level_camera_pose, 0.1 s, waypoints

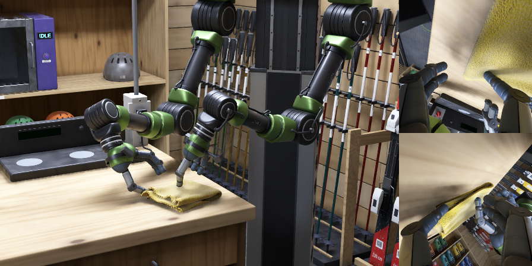R -129 622 1780, 75 65 12, 34 -54 77, 65, tips 0 -41 145, 12 41 146, -12 41 146. L -29 624 1833, -21 89 41, -57 23 -79, 67, tips 0 43 146, 12 -41 147, -12 -41 147. Camera 1561, 0 26 97, 100 0 0
R468656695575565512534446577065t500500500i500500500m500500500 L493656708479589541443523421067t500500500i500500500m500500500

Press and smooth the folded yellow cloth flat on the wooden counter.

R468656695575565513534446577069t500496501m500501500 L493656709480589541442523421065t500498500
